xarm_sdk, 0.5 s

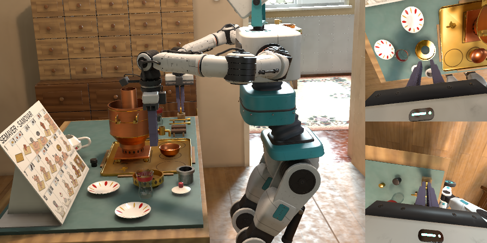R 376 -402 66, 0 0 -100, -100 1 0, 5. L 459 360 166, 0 0 -100, 0 -100 0, 27. Base. Camera 353 1909 675, 1 -96 -28, -100 0 -4
right.set_servo_cartesian([376.0, -402.1, 65.9, 179.9, 0.2, -90.7])
right.set_gripper_position(32)
left.set_servo_cartesian([458.7, 360.2, 165.5, 179.9, -0.2, -0.1])
left.set_gripper_position(179)
base.move(0.0, 0.0, 0.0)

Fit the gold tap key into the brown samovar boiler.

right.set_servo_cartesian([375.9, -402.2, 92.0, 179.9, 0.2, -90.8])
right.set_gripper_position(1)
